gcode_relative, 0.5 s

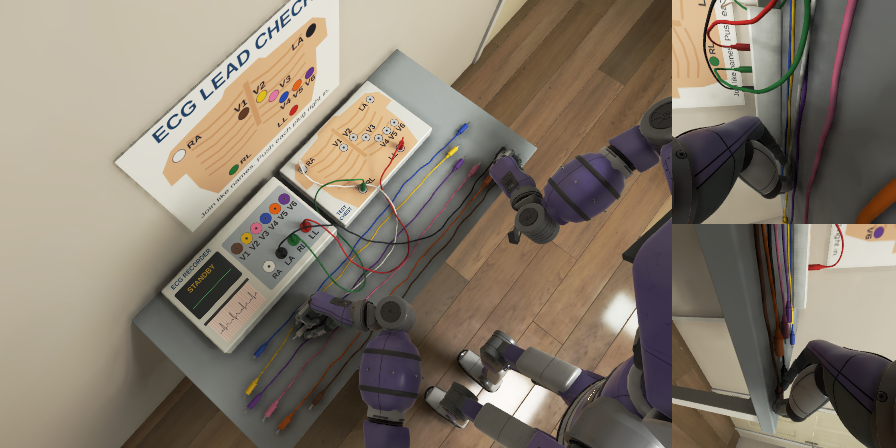R 390 -386 13, 5 -82 -57, 100 0 8, 6, tips 15 32 124, 16 62 125, 6 44 75, -10 40 66. L 509 238 11, 14 81 -57, -99 12 -8, 6, tips 14 -32 124, 15 -62 126, 7 -44 74, -10 -40 66. Base. Camera 401 243 1054, 20 -21 -96, -75 -66 -1

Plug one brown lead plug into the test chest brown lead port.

T1 G91 G1 X0.0 Y0.0 Z0.0 A0.0 B0.0 C0.0 S0.0
T1 M100 (thumb) -0.5 5.6 0.2
T1 M100 (index) 0.1 -4.5 0.0
T2 G91 G1 X0.0 Y0.0 Z0.0 A0.0 B0.0 C0.0 S0.2
T2 M100 (thumb) 0.7 -6.5 0.6
T2 M100 (index) 1.1 6.9 0.2
